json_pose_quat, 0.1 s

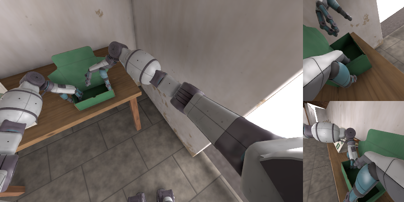R 684 237 158, -38 21 -90, 35 93 7, 119, tips 21 -13 152, 30 129 154, 6 130 155. L 693 441 23, -2 4 -100, -37 93 5, 3, tips 22 -55 151, 30 -79 154, 6 -80 153. Base. Camera 118 -10 744, 57 -8 -82, -14 -99 0
{"right": {"position": [0.684, 0.237, 0.158], "rotation": [0.210, -0.166, -0.961, -0.074], "gripper": 0.119, "thumb": [0.021, -0.013, 0.152], "index": [0.030, 0.129, 0.154], "middle": [0.006, 0.130, 0.155]}, "left": {"position": [0.693, 0.441, 0.023], "rotation": [0.008, 0.188, -0.982, -0.022], "gripper": 0.003, "thumb": [0.022, -0.055, 0.151], "index": [0.030, -0.079, 0.154], "middle": [0.006, -0.080, 0.153]}, "base": [0.000, 0.000, 0.000]}

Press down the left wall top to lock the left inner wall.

{"right": {"position": [0.687, 0.241, 0.159], "rotation": [0.246, -0.238, -0.935, -0.088], "thumb": [0.021, -0.014, 0.152], "middle": [0.006, 0.131, 0.155]}, "left": {"rotation": [0.007, 0.187, -0.982, -0.025], "gripper": 0.000, "thumb": [0.026, -0.085, 0.135], "index": [0.029, -0.057, 0.146], "middle": [0.006, -0.072, 0.149]}}
